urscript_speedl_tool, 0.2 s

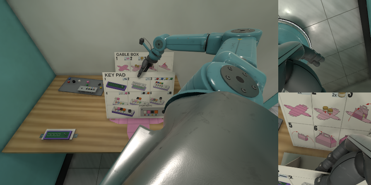R 0 446 544, -59 69 -42, 19 63 76, 1, tips 11 33 125, 21 47 124, 4 53 126. L -285 716 -184, -38 24 89, -12 -97 21, 96, tips 15 12 123, 21 -106 124, 4 -106 125. Base. Head -58 48. Camera 695, 0 74 67, 100 0 0

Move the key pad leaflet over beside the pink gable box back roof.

speedl(in_tool([0.000, 0.000, 0.000, 0.00, 0.00, 0.00]), a=5) # right
rq_move(229) # right
set_thumb([0.002, -0.024, -0.001]) # right
set_index([0.000, 0.034, -0.001]) # right
set_middle([0.000, 0.028, -0.001]) # right
speedl(in_tool([0.000, 0.000, 0.000, 0.00, 0.00, 0.00]), a=5) # left
rq_move(0) # left
set_thumb([0.000, 0.000, 0.000]) # left
set_index([0.000, 0.000, 0.000]) # left
set_middle([0.000, 0.000, 0.000]) # left
set_base([0.000, 0.000, 0.00])
set_head([0.00, 0.00])
